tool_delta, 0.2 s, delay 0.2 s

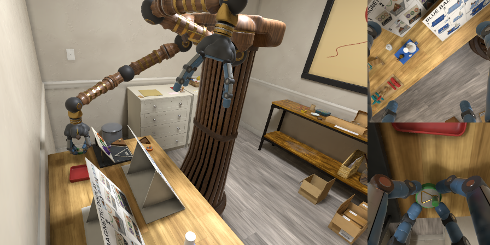R -543 713 1007, -1 100 0, -96 -1 29, 41, tips 0 -31 178, 30 0 177, 0 30 178, -31 -1 178. L 87 191 662, -18 98 -11, -55 -1 84, 195, tips 0 110 179, 110 0 179, 0 -110 179, -110 0 179. Base. Camera 772, 4 43 90, 100 -10 0

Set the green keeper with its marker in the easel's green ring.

R498492391496504499485t500508497i488500495m500487495r513500494 L500501500 B500500500
